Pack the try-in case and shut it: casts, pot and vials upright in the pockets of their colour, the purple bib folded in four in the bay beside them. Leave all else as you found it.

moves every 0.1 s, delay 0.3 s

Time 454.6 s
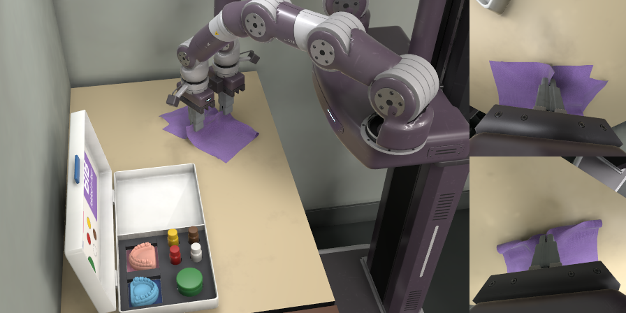C542 R493763587501600499571499430002e504636586 L474764569500600500429500570002e516661536

R501467499 L501467499
R502454499 L502454499
R502448499 L502448499
R501445498 L501444497500500500500
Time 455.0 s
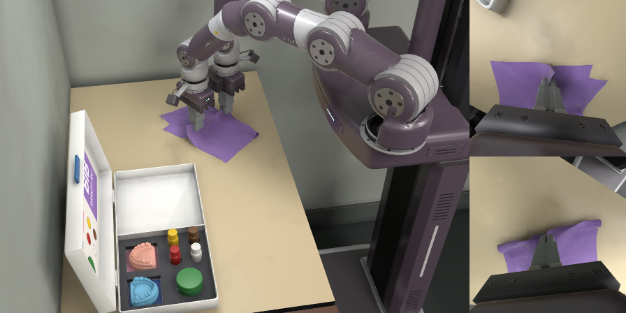C542 R492760587500600499571499430002e505634586 L473761569500600500429500570002e516659536

R500446495500499499500 L501446493500499500500
R499453485500496499500 L502453482500496500500
R497463475500492499500 L502463470499492499500
R494477468500487500500 L502476461499487499500
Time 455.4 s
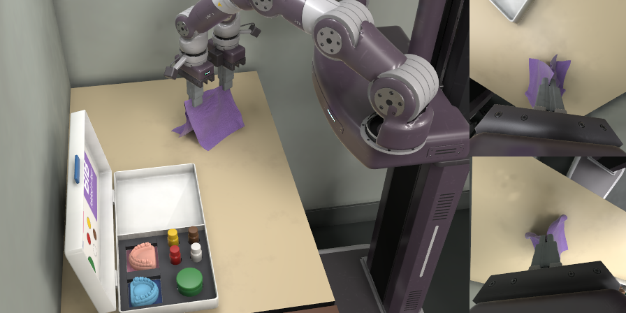C542 R493739587500600499571500430002e517616585 L473740569499600501429499570002e519643534

R491488465500483500500 L503488456500483500500
R490495464500481500500 L504496454500481500500
R490498463499481500500 L505499454499481499500
R491499462499481500500 L506499454499481499500
